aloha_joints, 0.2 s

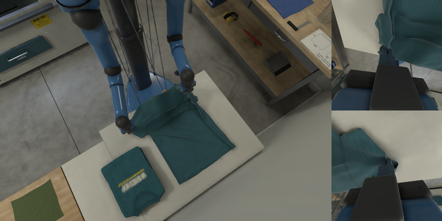R joints 20 -1 89 0 -88 -19, 408 -332 29, 0 1 -100, -1 -100 -1, 2. L joints -21 1 109 -8 -112 17, 410 117 152, 0 14 -99, -2 -99 -14, 3. Torso joints 818. Base. Camera 742 -258 1243, -25 16 -95, 53 85 0
[-0.371, 0.014, 1.904, -0.138, -1.962, 0.304, 0.03, 0.343, -0.014, 1.554, 0.005, -1.544, -0.329, 0.03, 0.818, 0.000, 0.000, 0.000]

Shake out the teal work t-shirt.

[-0.468, 0.041, 1.812, -0.180, -1.930, 0.394, 0.00, 0.343, -0.013, 1.553, 0.005, -1.543, -0.330, 0.00, 0.818, 0.000, 0.000, 0.000]
